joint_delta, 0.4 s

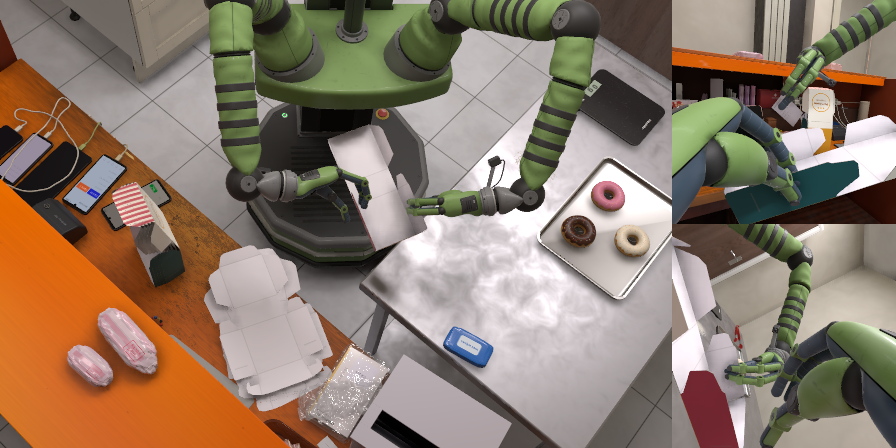R joints -11 33 -17 95 -113 -79 22, 634 -62 261, 30 66 -69, -44 74 51, 34, tips 15 17 147, 23 65 144, 6 66 143. L joints 21 39 17 101 -125 -62 87, 579 93 180, -33 -69 -64, -53 70 -48, 0, tips 15 -36 146, 23 -49 144, 6 -48 144. Torso joints 423. Camera 1473 -250 1765, -47 9 -88, 6 100 7

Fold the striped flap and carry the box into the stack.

R494514509554519540442491t500508501i499495499m500497500 Lt501488499i498507497m500506497
